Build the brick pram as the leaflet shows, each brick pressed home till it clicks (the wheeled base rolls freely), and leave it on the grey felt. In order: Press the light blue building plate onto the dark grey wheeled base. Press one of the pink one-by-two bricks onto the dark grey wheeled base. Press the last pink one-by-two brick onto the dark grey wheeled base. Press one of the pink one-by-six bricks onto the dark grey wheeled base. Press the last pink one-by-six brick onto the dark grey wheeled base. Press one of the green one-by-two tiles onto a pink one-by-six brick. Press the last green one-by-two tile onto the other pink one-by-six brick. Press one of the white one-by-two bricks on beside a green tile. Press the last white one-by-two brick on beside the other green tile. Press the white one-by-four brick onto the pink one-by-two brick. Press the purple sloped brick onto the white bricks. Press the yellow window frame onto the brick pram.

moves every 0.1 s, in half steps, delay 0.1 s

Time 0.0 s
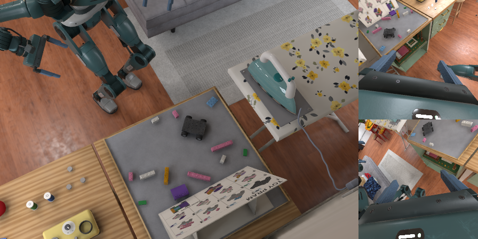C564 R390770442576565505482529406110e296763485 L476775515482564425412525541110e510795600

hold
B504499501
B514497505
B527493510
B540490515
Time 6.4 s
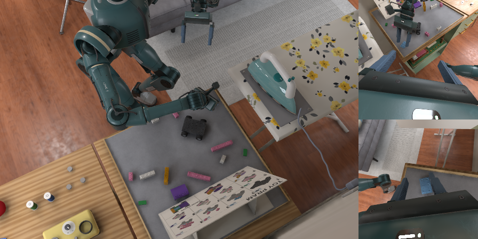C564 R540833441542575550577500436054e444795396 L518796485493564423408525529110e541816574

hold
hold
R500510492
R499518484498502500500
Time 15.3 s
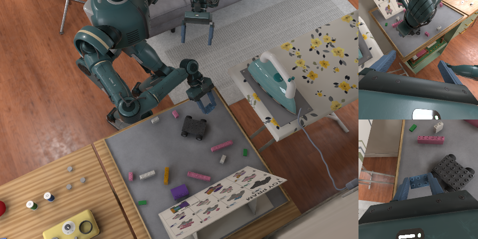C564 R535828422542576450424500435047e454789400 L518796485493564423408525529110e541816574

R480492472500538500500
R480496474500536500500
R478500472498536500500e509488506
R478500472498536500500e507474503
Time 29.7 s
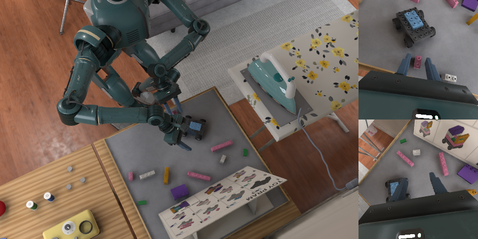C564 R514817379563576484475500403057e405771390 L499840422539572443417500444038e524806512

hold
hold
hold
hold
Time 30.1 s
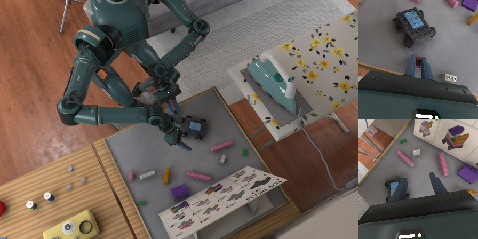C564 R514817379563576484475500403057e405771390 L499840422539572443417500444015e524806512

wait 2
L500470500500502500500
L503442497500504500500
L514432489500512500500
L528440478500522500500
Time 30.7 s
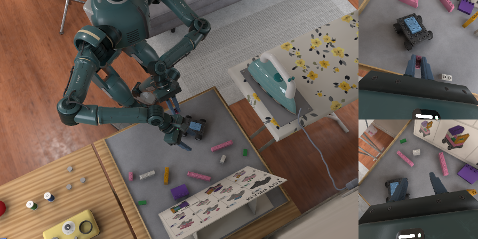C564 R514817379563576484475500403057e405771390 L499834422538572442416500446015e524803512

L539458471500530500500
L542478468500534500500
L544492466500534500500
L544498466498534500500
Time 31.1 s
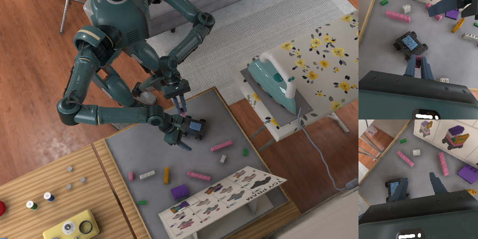C564 R514817379563576484475500403057e405771390 L507825416525572436407501464015e529797516

L544500468498534500500
R499500506500500500460 L542500468500536500500
R498504531500500498460 L540500469500536500500
R498506560500500498460 L540502469500536500500
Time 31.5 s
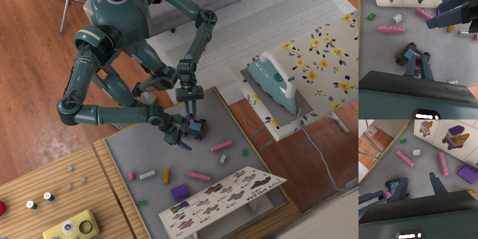C564 R514817380563576484475500403055e405771390 L516825409508572431401500488015e531797518

R499510580500502498461 L539504471500536500500
R498512588 L537506474500534500500
R498520578500500498500 L527510482498530500500
R497528562500500498500 L514514489498524498500
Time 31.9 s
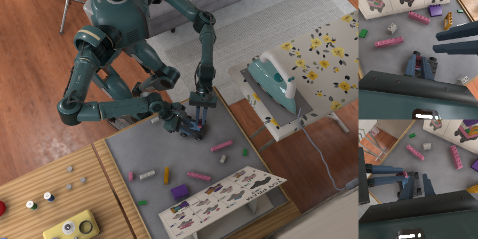C564 R514819395564575483474500403019e406771390 L525825403490572432401499514015e528796514

R499536541 L507512494500514498500
R500538520e514504499
R499526506e504500499
hold
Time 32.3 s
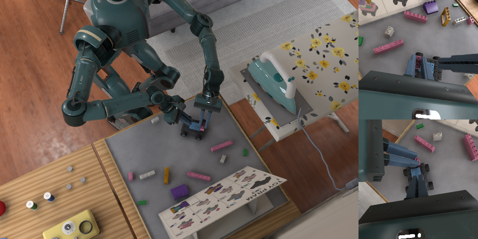C564 R514826405565574482474500403004e409772389 L527827401482572433403500525015e526797512

R500500500
hold
hold
hold
R498514498
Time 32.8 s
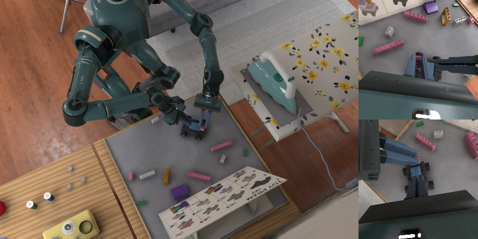C564 R514827405565574482474500403004e409772389 L527827401483572433403500525015e526797512

R496528499
R496528499502500500500
R498520500
R500516500
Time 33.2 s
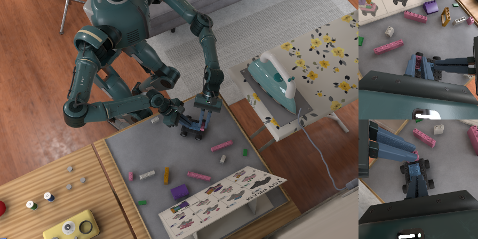C564 R513832405565574483474500403004e409774389 L527827401483572433403500525015e526797512

R500512500
hold
hold
hold
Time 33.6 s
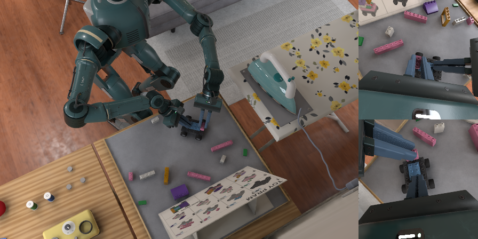C564 R513833405565574483474500403004e409774389 L527827401483572433403500525015e526797512

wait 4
L501508504
L503514505
L503516505
L500514502
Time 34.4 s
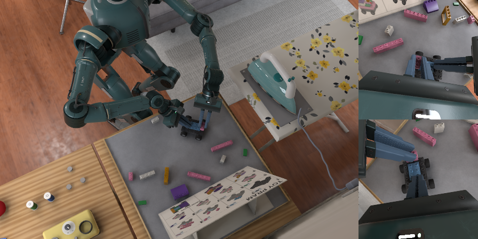C564 R513833405565574483474500403004e409775389 L527829402483572433403500525015e526798512

L498512500
L498510500
L500510500
L500512498
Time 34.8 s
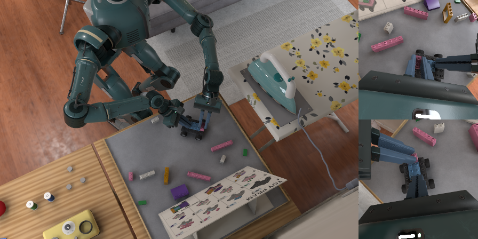C564 R513833405565574483474500403004e409775389 L527831403483572433403500525015e527799513

L500516500
L500520500
hold
L500520500
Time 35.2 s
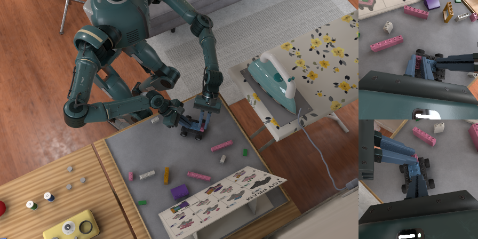C564 R513833405565574483474500403004e409775389 L527832402483571432403501525015e526800513

hold
hold
L500510500
L500504500504500499510
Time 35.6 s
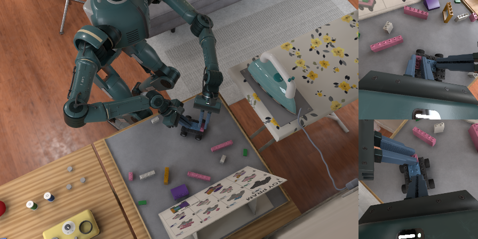C564 R513833405565574483474500403004e409775389 L527832402483571432403501525015e527800513

R502502500 L500502500
L500498498
R500500500
hold
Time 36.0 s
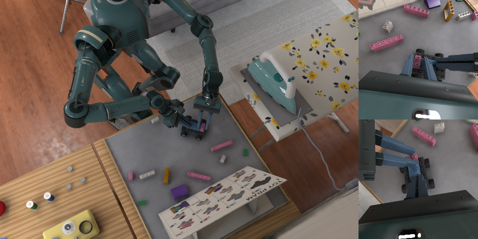C564 R513833405565574483474500403004e409774389 L527832402483572433403501525025e526800513

hold
R485478487500498500540 L500470502496498501500
R467460472500496500540 L499444506492494502482
R445468452500492500540 L499452513484486501500
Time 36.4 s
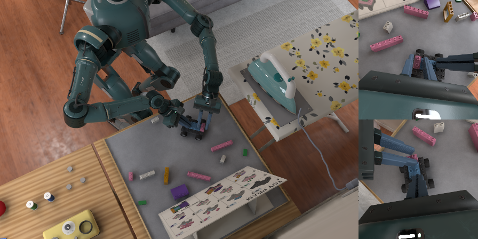C564 R512831404565574483475500403004e407774389 L527830402483571432403500525025e527799513

R427490438500488502540 L498484519476478503500
R419500427498488502540 L497502523470476504500
R419500427498488500540 L495508524470476504500
R417502428500488502500 L496518519475480505500
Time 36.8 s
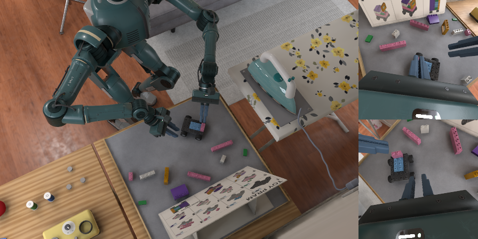C564 R498827391565575488482500402023e387780393 L526824406492559420401502511003e534802524

R417504428500488502500 L497524513480486504500
R417502430498486502500e444534534 L498516509490492502500
R417502428498486502500e457532530
R419502429498488502500e467528526 L500500500
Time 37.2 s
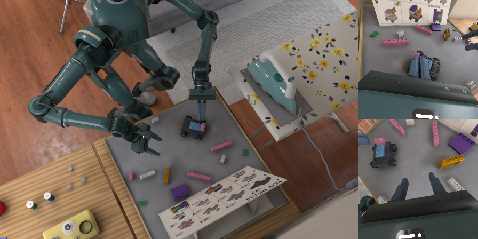C564 R480828376565575494491500400054e372788401 L525828410500547412400500500003e535812531

R417504428498488502500e478522519
R417504430500488502500
R422506433500488502500
R440516449498490502500
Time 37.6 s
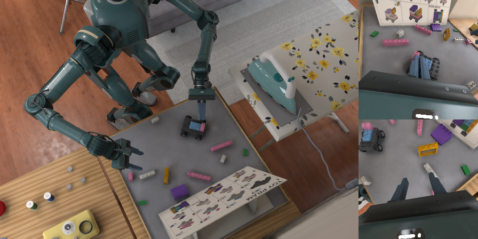C564 R462828361565576500500500400054e366793405 L525828410500547412400499500003e535812531

R462524467
R482518483
hold
R500502500
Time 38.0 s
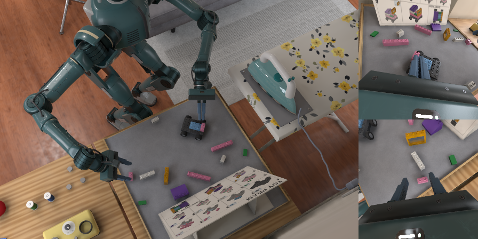C564 R452832353565576503504500400054e365793406 L525828410500547412400500500003e535812531

hold
hold
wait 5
R507510494500498500500
R510520490500496500500
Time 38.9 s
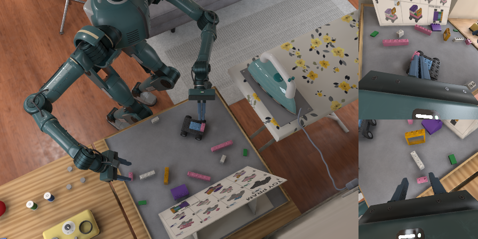C564 R452832353564577502504500400054e365793406 L525828410500547412400500500003e535812531

R508526490
R505526495
R502528498502500500500
R500528500
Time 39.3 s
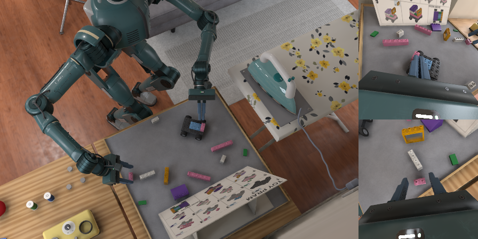C564 R454837351564577503506500400054e367791404 L525828410500547412400500500003e535812531

R500516500
hold
R500500500
R500500500500500500460
R500500500500500500460
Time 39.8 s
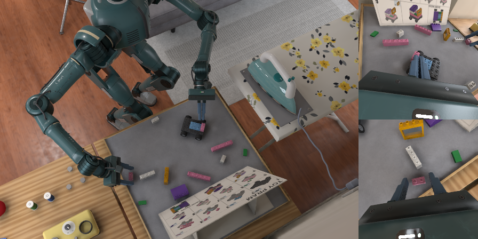C564 R454840351564576504506500400054e368791403 L525828410500547412400500500003e535812531

R500500500500500500460
R500500500500500500460
R500500500500500500463
hold
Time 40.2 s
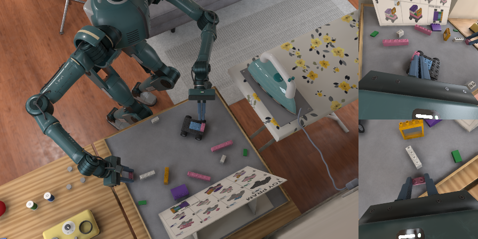C564 R454840351564576504506500400031e368791403 L525828410500547412400500500003e535812531

hold
hold
R500468500e498508502 L496514501
R505436505 L495528503498500498500
R521428520498504500500 L497528503
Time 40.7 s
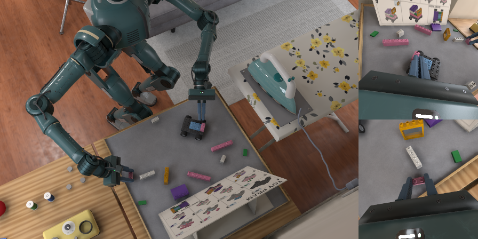C564 R454838351564576504506501400031e368791404 L525829410500547412400500500003e535812531

R539440541500506502500 L500522500
R557462557500508500500 L500516500
R570482569500510500500 L500512500
R573496574500512500500 L500508500
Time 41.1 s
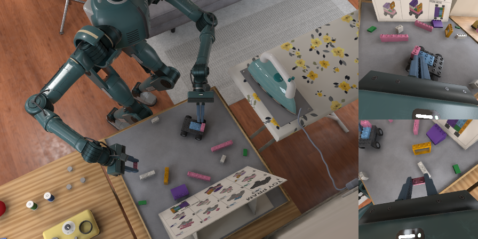C564 R462825358564577501502500400031e368791404 L524834410500546411400500500003e534815532

R575500574500512500500
R575500574502512500500
R576500576502512500500
R573500574500512498500
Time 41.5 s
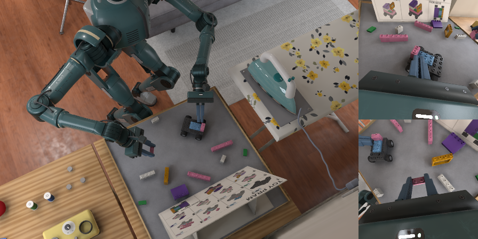C564 R478825374563577495493500400031e372787400 L524834410500545411400500500003e534816532

R573500574500512498500
R573500574502512500500
R573502574502512500500e584456472
R573502574500514500500
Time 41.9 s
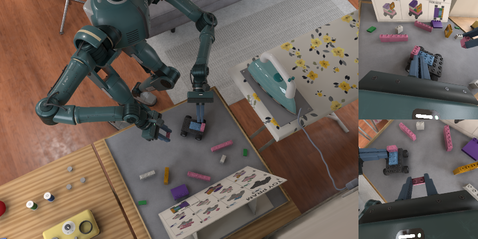C564 R494825391563577490484500401031e384781394 L524834410500545411400500500003e534816532

R570502569500512500500
R555512558502510500500
R539516539
R518512519500504500500
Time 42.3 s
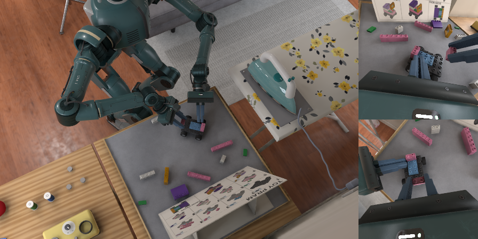C564 R508826405562577484476500403031e404772390 L524834410500545411400500500003e534816532

R505504505500502500500
R500500500
hold
hold
